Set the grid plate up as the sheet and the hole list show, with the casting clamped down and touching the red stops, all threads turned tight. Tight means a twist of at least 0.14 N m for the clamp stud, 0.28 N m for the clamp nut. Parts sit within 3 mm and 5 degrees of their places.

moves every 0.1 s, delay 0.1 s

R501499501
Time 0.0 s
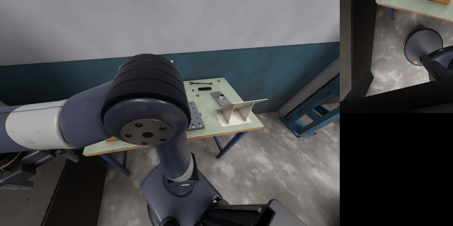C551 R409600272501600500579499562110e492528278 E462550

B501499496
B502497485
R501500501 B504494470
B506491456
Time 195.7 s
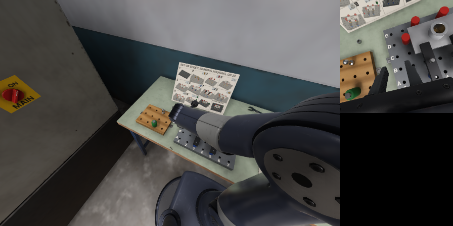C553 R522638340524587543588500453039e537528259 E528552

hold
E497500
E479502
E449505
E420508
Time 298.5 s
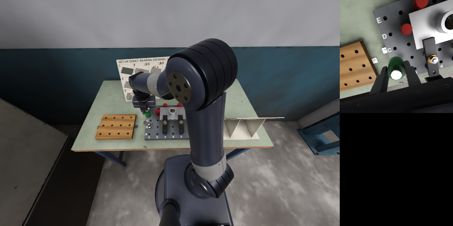C556 R469640346500600499600500501035e512533293 E499555

R549494519
R549494519
R550494519
R549494519
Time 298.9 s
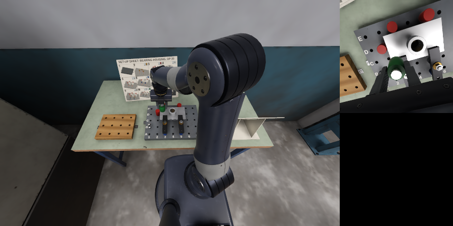C556 R490638355500600499600500501035e521531293 E499555

R549494519
R549494519
R548494519
R549497520
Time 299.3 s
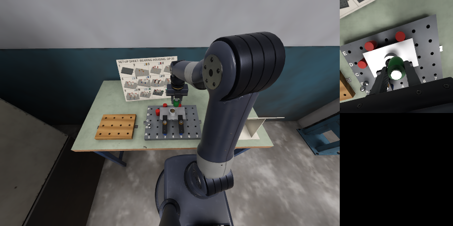C556 R511636363500600499600500501035e528531295 E499555

R548501519
R546509518500500499500
R543519517
R534529514
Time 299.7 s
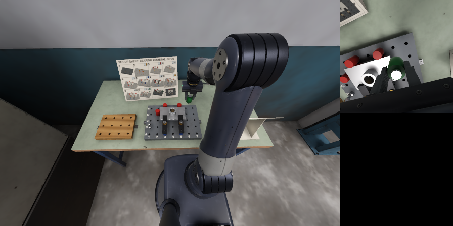C556 R532639372500600499600500501035e534533300 E499555

R522536509
R511535505
R504527501
R501515499
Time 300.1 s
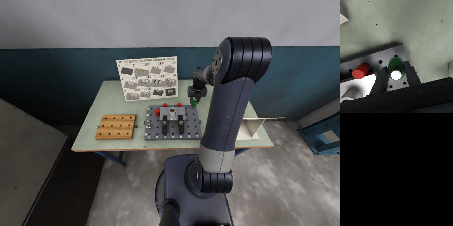C556 R540654375500600499600500501035e538538311 E499555

R500505499
hold
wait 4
R500498498
hold
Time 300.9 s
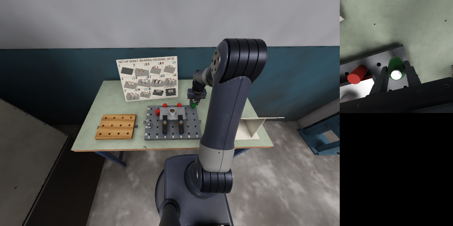C556 R540657375500600499600500501035e538540314 E499555

R500498499
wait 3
R500499499
R500500500
R500502500
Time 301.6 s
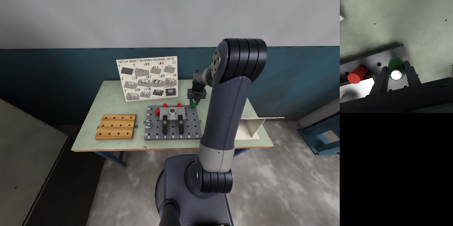C556 R540657375500600499600500501035e538540314 E499555

R501503499
R501503499
R500503499
R500504499
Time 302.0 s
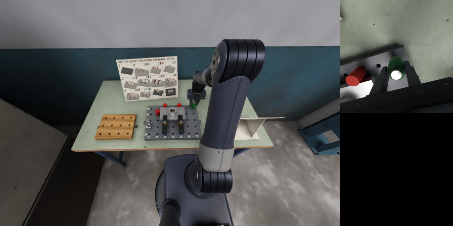C556 R540659375500600499600500501035e538541315 E499555

R500504499
R501503499
R500503499
R500503499
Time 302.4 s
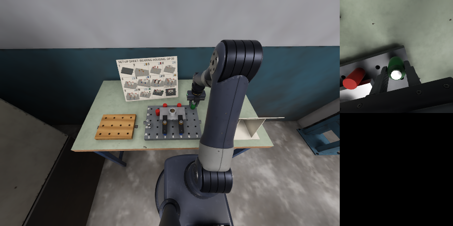C556 R540661375500600499600500501035e538542316 E499555

R500503499
hold
hold
R501500499500500500515
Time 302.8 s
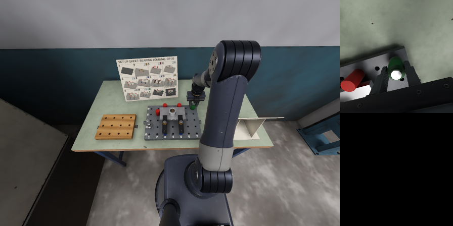C556 R540663375500600499600500501035e538542317 E499555

hold
hold
hold
R500497499
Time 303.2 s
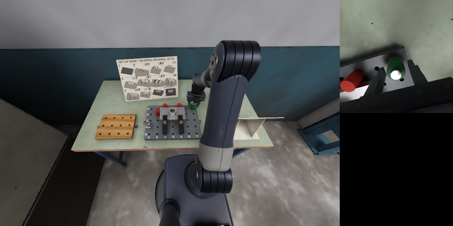C556 R540663375500600499600500501050e538542317 E499555

R500486499
R500473498
R500461495
R500453491
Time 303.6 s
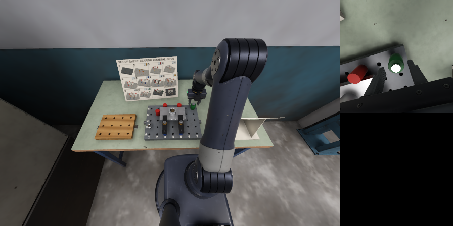C556 R540655375501600499600499501050e538540314 E499555

R500453481
R499458470
R499466466500500500500
R499472466
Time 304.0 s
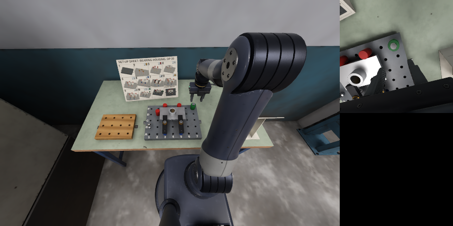C556 R540636366501600500600499501050e537531297 E499555

R499480473
R500487482
R500494491
hold
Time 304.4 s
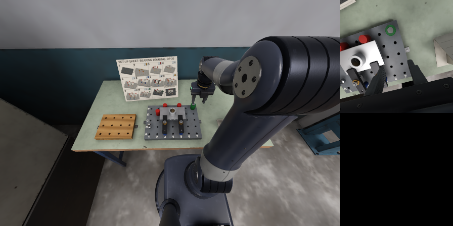C556 R539628356501600500600499501050e537527283 E499555

hold
hold
hold
hold
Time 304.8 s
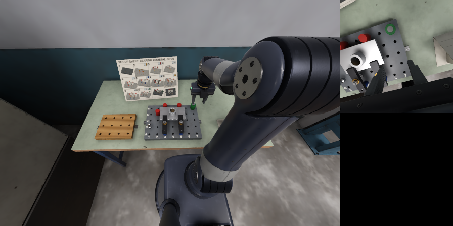C556 R539628355501600499600499501050e537527282 E499555

hold
R501500500
hold
hold
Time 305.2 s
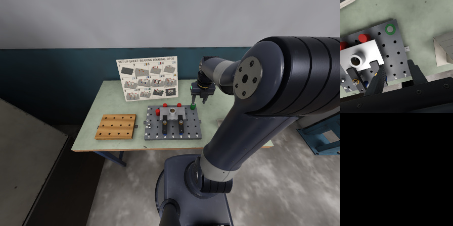C556 R539628355501600499600499501050e537527282 E499555

hold
hold
hold
hold
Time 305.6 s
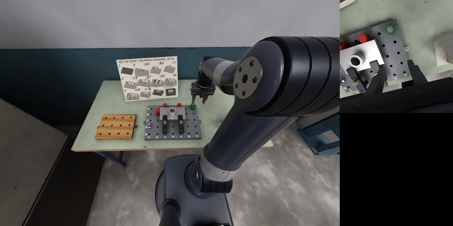C556 R539628355501600499600499501050e537527282 E499555

done
